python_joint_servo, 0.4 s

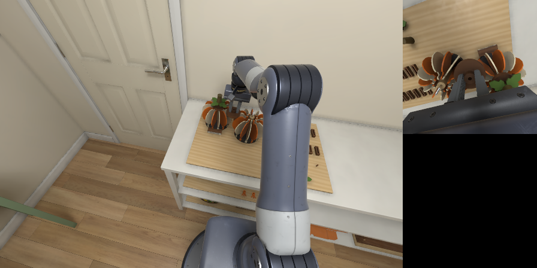R joints -15 51 56 1 72 14, 622 150 1023, 1 1 -100, 0 100 1, 22. Torso joints 570. Base. Camera 15 171 1588, 60 14 -79, 22 -97 0
arm.servo_j([-0.257, 0.896, 0.978, 0.011, 1.252, 0.253])
arm.gripper.move(0.022)
torso.move(0.570)
base.move(0.000, 0.000, 0.000)

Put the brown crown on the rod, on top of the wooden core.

arm.servo_j([-0.186, 0.934, 0.857, 0.007, 1.335, 0.184])
arm.gripper.move(0.018)
